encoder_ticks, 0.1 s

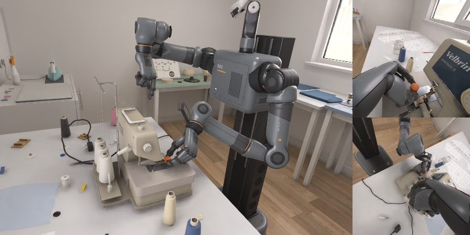R joints 84 53 -53 109 98 -101 -30, 520 -89 1068, 22 -52 -83, -16 82 -55, 0, tips 35 77 95, 30 110 121, 6 40 65, -13 38 60. L joints 1 17 -37 124 -34 -96 133, 510 171 863, 70 -21 -69, -14 -98 15, 7, tips 18 -31 123, 25 -62 125, 6 -45 64, -14 -43 56. Torso joints 589. Base. Camera 849 767 1312, -47 -79 -38, -87 49 6
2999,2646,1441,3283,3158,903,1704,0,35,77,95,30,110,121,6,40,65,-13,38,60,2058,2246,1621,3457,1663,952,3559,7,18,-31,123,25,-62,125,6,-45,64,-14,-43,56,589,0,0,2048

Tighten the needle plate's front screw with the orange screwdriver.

2999,2645,1440,3282,3157,903,1704,0,35,77,94,29,110,121,6,40,65,-13,38,60,2031,2311,1642,3504,1745,1030,3501,0,19,-42,120,24,-52,121,6,-45,64,-14,-43,56,589,0,0,2048
